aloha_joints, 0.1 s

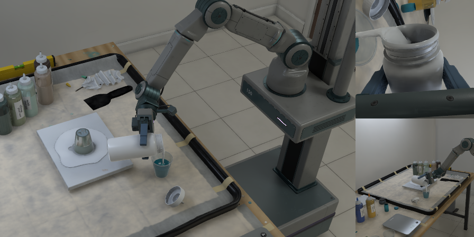R joints 15 54 8 92 95 61 -51, 721 100 898, 49 83 -25, 20 18 96, 73. Torso joints 479. Camera 1290 1155 2040, -42 -64 -64, -86 51 5
[0.253, 0.947, 0.141, 1.601, 1.662, 1.063, -0.891, 0.66, 0.479]

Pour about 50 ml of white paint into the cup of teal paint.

[0.254, 0.945, 0.142, 1.603, 1.664, 1.064, -0.897, 0.57, 0.479]
